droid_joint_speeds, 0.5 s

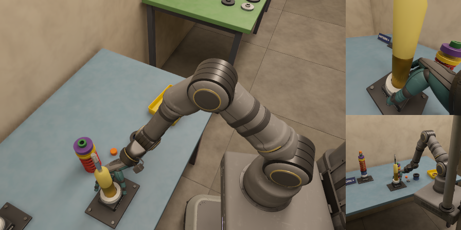R joints 18 47 4 111 106 37 -101, 520 32 73, 1 60 -80, 100 -1 0, 55, tips 13 -7 104, 13 84 105, 6 37 56. Torso joints 534. Base. Camera 320 298 852, 4 -60 -80, -99 -11 4

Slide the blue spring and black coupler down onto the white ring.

[0.28, -0.09, -0.18, 0.00, -0.30, 0.23, 0.22, 0.26, 0.000, 0.000, 0.000, 0.000, 0.002, 0.000, 0.000, -0.001, 0.008, 0.000, 0.000, 0.000, 0.000]
